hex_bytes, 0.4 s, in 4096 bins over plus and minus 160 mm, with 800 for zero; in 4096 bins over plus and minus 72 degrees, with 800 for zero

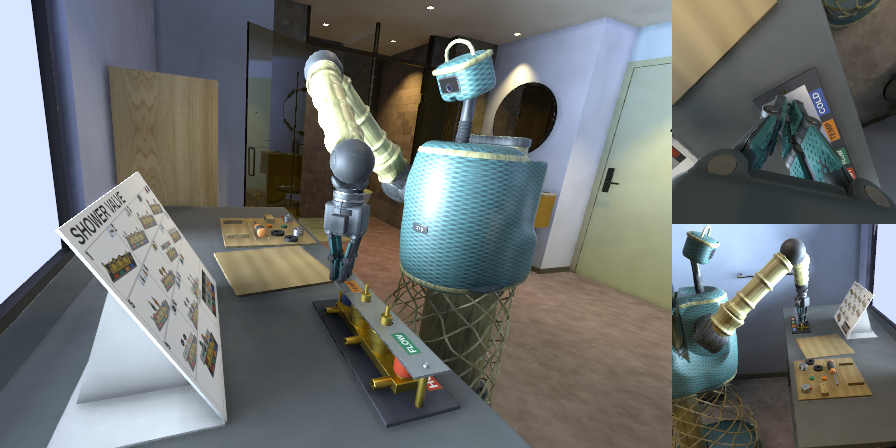R 37 275 664, 0 100 0, 91 0 -41, 7. Base. Camera 364, 2 25 97, 100 -9 0

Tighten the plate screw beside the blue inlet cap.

8027FC8017FF7FD81FFFF800800800
